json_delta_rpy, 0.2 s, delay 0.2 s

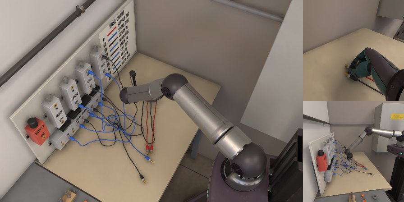R 519 -456 14, 21 -58 -79, -94 -33 0, 3, tips 16 33 125, 16 59 126, 6 43 74, -10 40 66, -22 39 59. Base. Camera 245 507 1280, 16 -57 -80, -96 -27 0

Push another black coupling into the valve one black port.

{"arm": {"grip": 0.00, "thumb": {"thumb_x": 0.5, "thumb_y": 3.1, "thumb_z": -1.2}, "index": {"index_x": 0.6, "index_y": -2.3, "index_z": -0.9}, "middle": {"middle_x": 0.0, "middle_y": 0.0, "middle_z": -1.0}, "ring": {"ring_x": 0.0, "ring_y": -0.2, "ring_z": -1.3}, "little": {"little_x": 0.0, "little_y": 0.0, "little_z": -1.0}}}
